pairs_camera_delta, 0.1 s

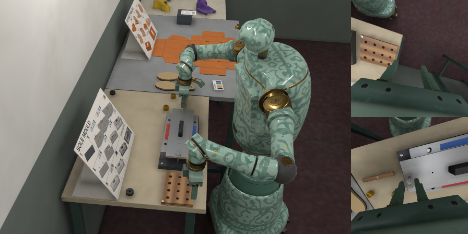R 41 -69 1961, -4 79 61, -9 61 -79, 27. L 66 266 1444, -5 79 61, 0 61 -80, 59. Base. Camera 1262, 4 -79 -61

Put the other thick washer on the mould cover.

R: position x=-1 y=+8 z=+6 rotation rx=+0.1 ry=+0.1 rz=-0.1 grip=-26 | L: position x=+0 y=+0 z=+0
